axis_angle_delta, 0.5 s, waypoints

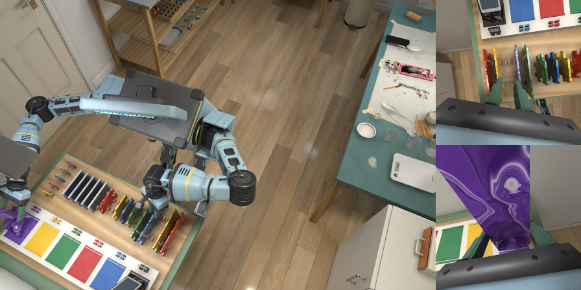R 658 -424 141, 73 -3 -68, -5 -100 0, 81. L 438 142 192, 33 -3 -94, -39 -91 -11, 24. Base. Camera 726 548 1417, -47 -21 -86, -38 92 -1

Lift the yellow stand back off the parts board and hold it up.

right position: 0.3 0.1 -0.2; rotation: -0.40 -0.21 -0.89 0.6; gripper: 7.1
left position: -3.7 3.3 -3.7; rotation: -0.07 0.68 0.73 21.9
